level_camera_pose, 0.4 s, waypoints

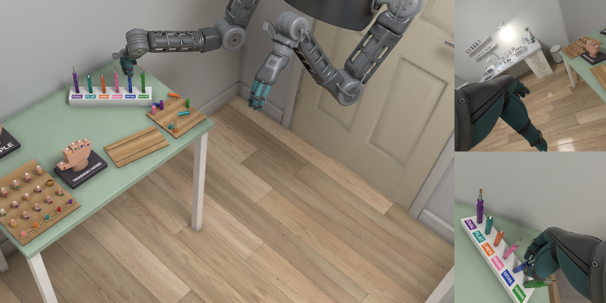R -266 1410 1563, 4 99 -10, -42 11 90, 12, tips 14 33 124, 24 59 125, 6 60 125, -10 43 56. L 190 1163 1232, 0 100 0, 52 0 85, 96, tips 15 12 123, 21 -106 124, 4 -106 125, -13 -107 122. Base. Camera 2301, 5 76 65, 100 -7 0
R433852641504599490458511590012t500500500i500500500m500500500r500500500 L548791558500600500552500585096t500500500i500500500m500500500r500500500 B500500500

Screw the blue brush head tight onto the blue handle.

R433853641509599496405510528014t500499501i500502500m501502501r500498509
